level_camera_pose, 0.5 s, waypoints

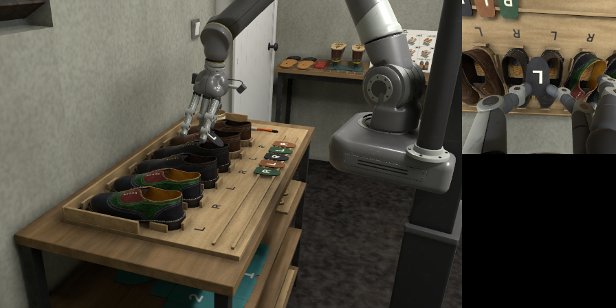R -65 445 1293, -12 99 5, -33 1 -95, 28, tips 0 -26 176, 30 112 166, 0 25 178, -30 113 167. Base. Camera 641, 1 39 92, 100 -2 0
R484611573488599505467501405028t500500500i500500500m500500500r500500500 B500500500

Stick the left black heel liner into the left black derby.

R476613564480598507468500405013t500503499i500501500m500496499
